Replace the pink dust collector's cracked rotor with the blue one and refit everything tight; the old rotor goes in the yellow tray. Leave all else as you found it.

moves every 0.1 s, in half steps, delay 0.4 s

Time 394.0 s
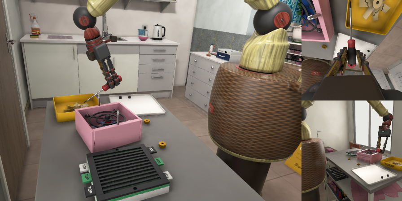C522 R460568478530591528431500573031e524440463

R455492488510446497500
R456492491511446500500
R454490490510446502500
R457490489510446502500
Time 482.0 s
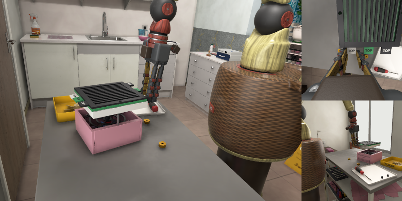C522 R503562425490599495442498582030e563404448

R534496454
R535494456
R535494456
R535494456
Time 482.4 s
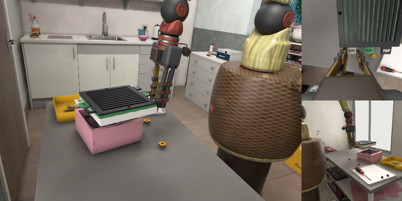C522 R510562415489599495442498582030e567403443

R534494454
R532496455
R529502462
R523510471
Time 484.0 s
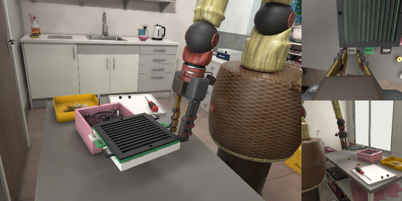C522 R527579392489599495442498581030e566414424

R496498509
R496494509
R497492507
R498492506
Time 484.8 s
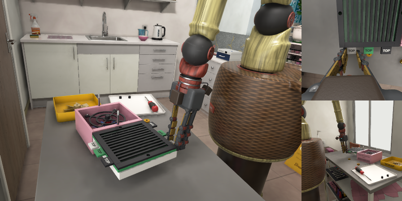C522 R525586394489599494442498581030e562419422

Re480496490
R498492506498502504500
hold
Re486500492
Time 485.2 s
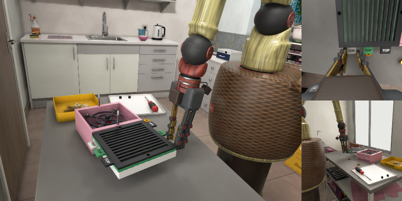C522 R525586395489599494442498581030e561419422

hold
hold
R500494500
R503494497498502504500
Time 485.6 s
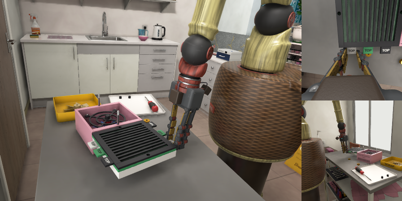C522 R525586395489599494442498581030e561418422

R506494492498502506500
R508492490498500506500
R506484492498498506500
R504478495
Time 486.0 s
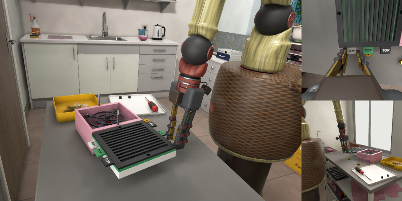C522 R525586395489599494442498581030e560418421

R499466497
R500460500
R500454500
R502450501
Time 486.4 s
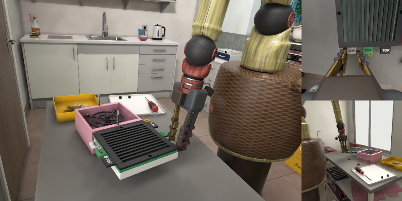C522 R527586393487599494442498582030e563418421

R500448500
R500448500
R501448503
R498450504
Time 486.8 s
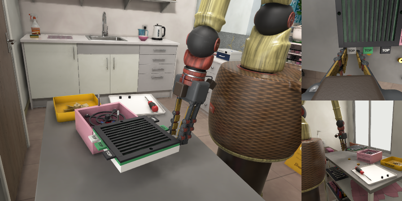C522 R527579392487599493442498581030e565413423

R493456512
R487462521
R482474534
R475486544
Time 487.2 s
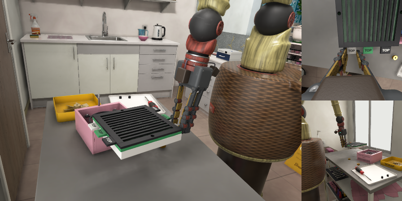C522 R527569392487599493442498581030e571406428

R470492546
R470494546
R472494547
R473492550
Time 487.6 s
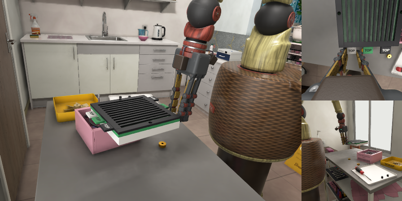C522 R524562396487599493442498581030e573402433

R471492549
R471494549
R472494547
R472494547
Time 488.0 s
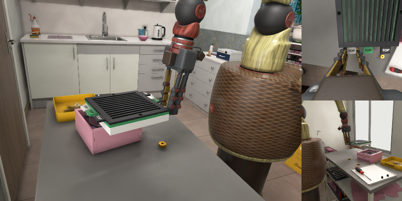C522 R517562405488599493442499581030e569401438

R472494547
R471494549501500503500
R474494548
R475494546
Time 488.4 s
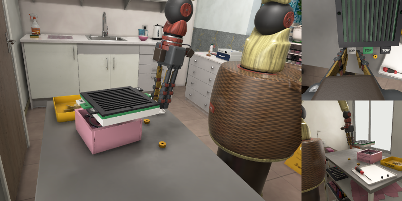C522 R511561415488599493442499581030e566402443

R478494538
R483494532
R487500525
R491504518
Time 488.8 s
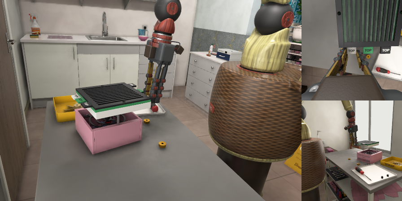C522 R504561425489599493442499581030e563402449

R496504509
R498504504
hold
hold
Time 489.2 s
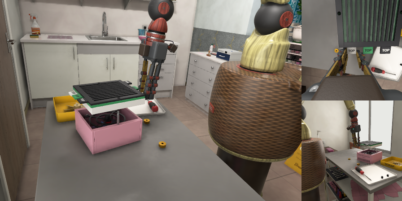C522 R499562432488599493442499581030e560403452

hold
hold
hold
R504494502
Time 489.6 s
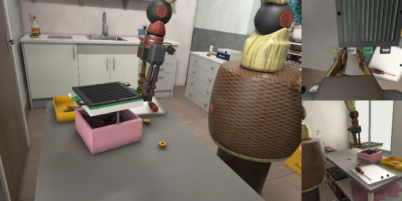C522 R498564433488599493442498581030e558404452

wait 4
R502496505500500504500
R502500505
R503502503
R501504503
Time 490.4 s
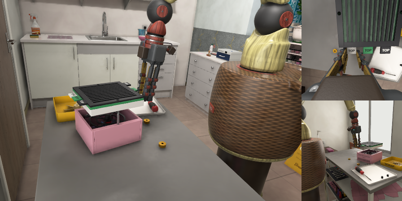C522 R499563433488599493442498581030e559404452

R501504503
R504502502
R502502501
R501502503
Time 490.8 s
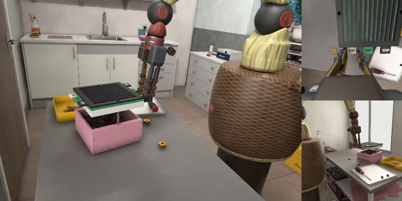C522 R499565433488599494442498581030e558405452

R501502503
R503500503
R504498502
hold
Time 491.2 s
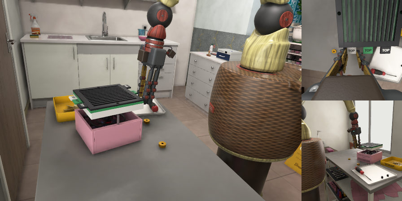C522 R499567433488599494442498581030e557406451

hold
hold
R501496503
R501498503498500506500
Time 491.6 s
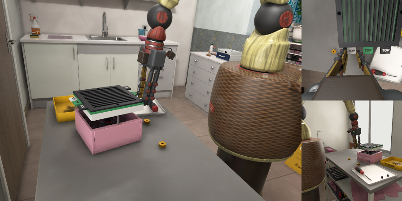C522 R499568433488599494442498581030e556407451

R501500503
R502502501
R502502501
R501504503
R501504503
R501506503
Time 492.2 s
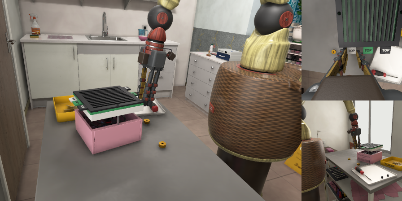C522 R499568433487599493442498581030e556407451

R502504501
R502504501
R501502503
hold
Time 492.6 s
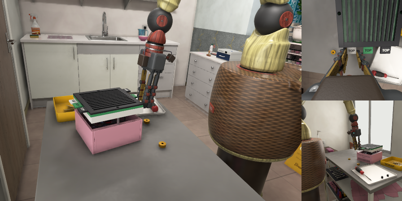C522 R499571433487599493442498581030e554408451

hold
hold
R504494502
R504496502
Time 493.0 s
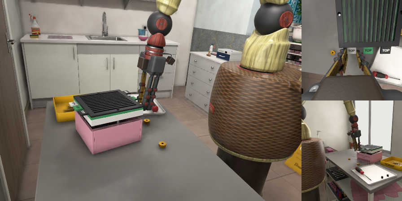C522 R499573433487599493442498581030e553410450

R504498502
R502502501
R501504503
R501506503
R503506503
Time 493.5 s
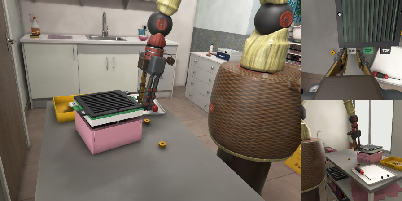C522 R499573433487599493442498581030e553410450

R504504502
R502504501
R501504503
R501502503
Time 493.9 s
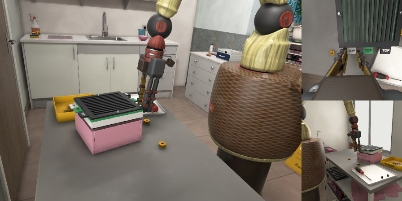C522 R499575433487599493442498581030e551411450

hold
hold
R501494503
hold
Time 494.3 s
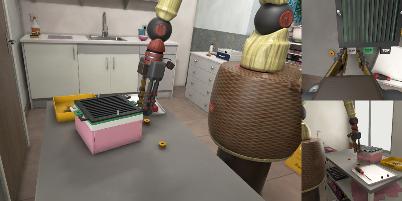C522 R499577433487599493441498581030e550413450

hold
hold
R502498501499500502510
R502498501499500502507
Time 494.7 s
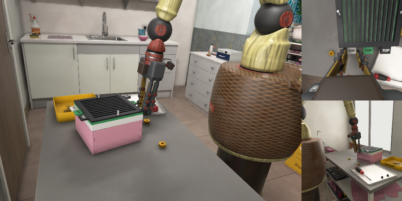C522 R499577433487599493442498581030e550413450

hold
hold
hold
hold
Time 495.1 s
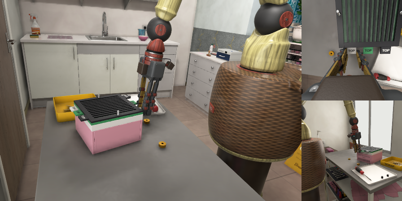C522 R499577433487599493442498581030e550413450

R510492506501500498500
R517486511
R517468511
R514454508
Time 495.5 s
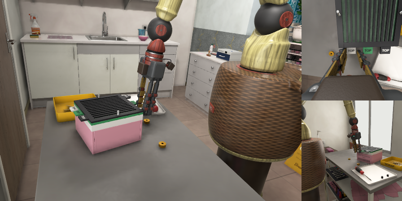C522 R499577433486599493442498581037e550413450

R513454499
R517466490501498498497
R525480471502494496497
R536492454502492494497
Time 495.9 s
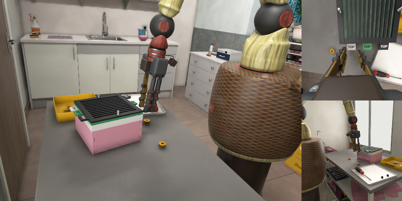C522 R501573434487599493442498581037e553410451

R545496438502490494500
R550498432502488494500
R546510441503488493500
R535524456503490493500
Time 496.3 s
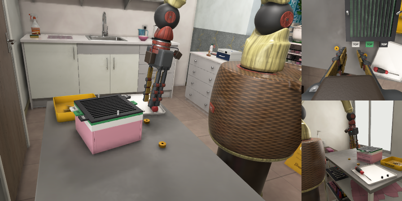C522 R506567430489599494440498580037e559405450

R522542472500490494500
R514558486500490494500
R508574497502488494500
R504580500502488494500
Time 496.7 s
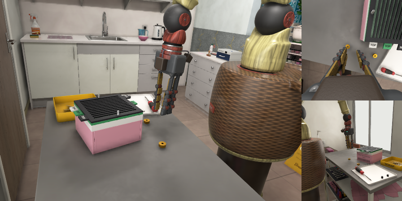C522 R515569417493600497433498574034e562405441

R504566502502490496500
R503546503501494498500
R505520504
hold
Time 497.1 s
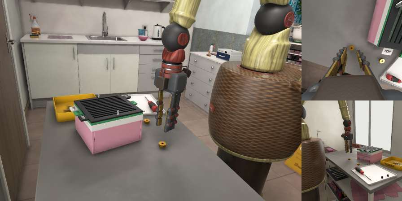C522 R518583413498600499427500568034e554414434

hold
R501496503500500500500
hold
R500500500
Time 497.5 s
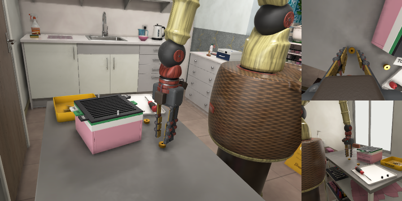C522 R518592413500600500425500566034e547424430

R502510501
R501522503502500501500
R501528503
R504526502
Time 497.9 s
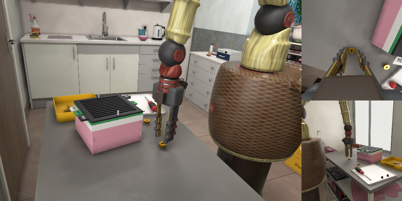C522 R518592414500600500425500566034e547423430

R504514502
R503502503
hold
R501496503500500500489
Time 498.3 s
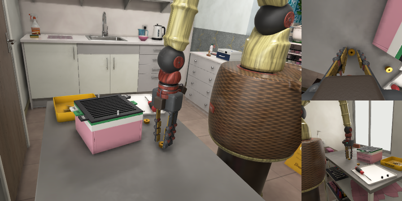C522 R518598413500600501425500566034e545427428

hold
R502496501
hold
hold
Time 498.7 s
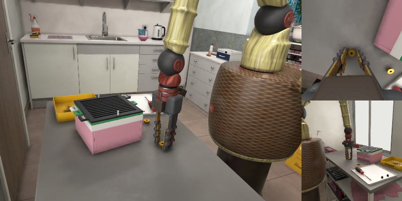C522 R518599414500600501425500566034e544429428

hold
hold
hold
R501496503499500502497
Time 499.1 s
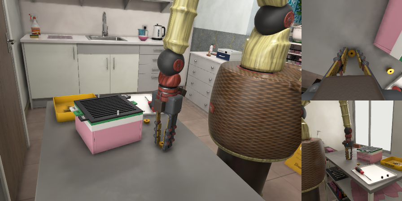C522 R518599413500600501425500566028e544429428

hold
hold
R502476501500488500500
R502452501500474500500
R502424501498448499500
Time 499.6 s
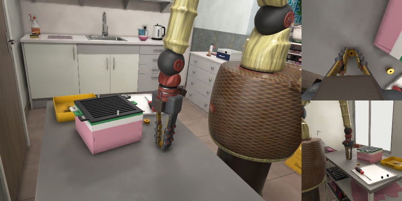C522 R518599413500600501425499566025e544429428

R503404503501424498500
R499390502500412500500
R499390502500406500500
R487394499500402500500
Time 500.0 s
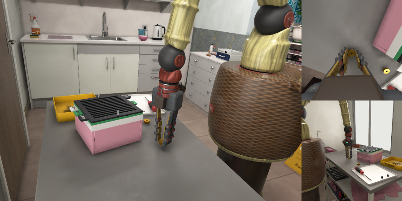C522 R518594413499600500419499558025e547425429

R473404498501398498500
R453424498501396498500
R434442497500398500500
R415464495500400500500
